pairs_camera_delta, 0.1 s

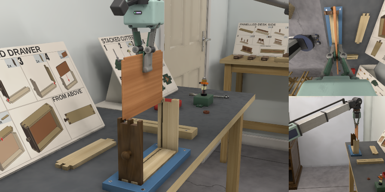R -1 -66 750, 0 97 23, -89 -10 45, 3. Camera 354, 0 -97 -23

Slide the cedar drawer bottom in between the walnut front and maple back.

position x=+2 y=+2 z=+4 grip=-3
